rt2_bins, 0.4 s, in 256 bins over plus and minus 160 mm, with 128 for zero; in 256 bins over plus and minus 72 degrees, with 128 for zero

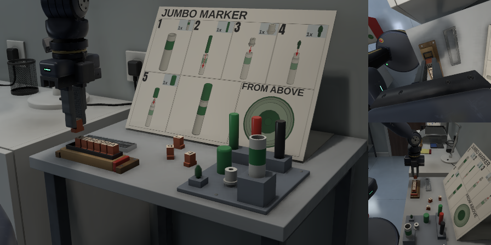R 374 273 76, 0 -1 -100, 92 40 -1, 15. Base. Camera 58 -608 345, 51 81 -29, 84 -54 -2

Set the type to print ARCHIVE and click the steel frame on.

0 125 131 125 128 128 128 237 128 128 128
